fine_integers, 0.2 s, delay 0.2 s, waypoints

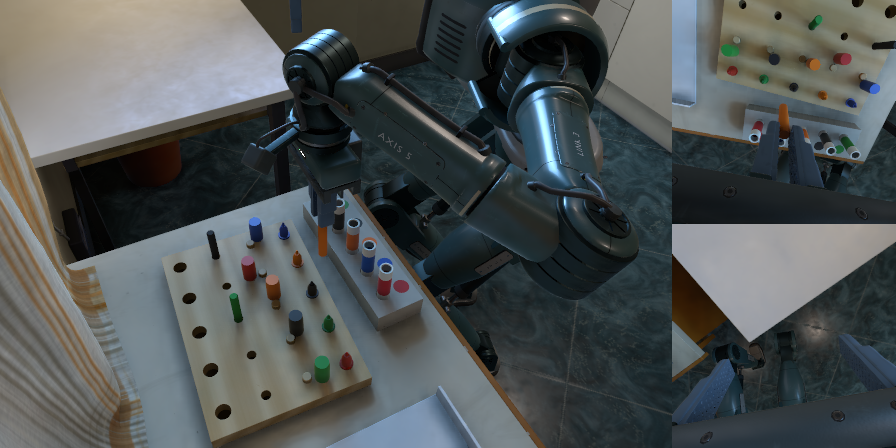R 372 -187 222, 0 0 -100, 0 -100 0, 110. L 351 364 222, 0 0 -100, 36 -93 0, 12. Base. Camera 375 849 727, -6 -67 -74, -100 7 1
37235,-18664,22238,31416,1,-9,11000,35118,36431,22232,-30870,-5735,-49,1154,0,0,0

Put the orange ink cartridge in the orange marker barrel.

37231,-18671,22240,31419,0,0,11000,30808,29104,20986,-30881,-5753,90,925,-42,-7,2
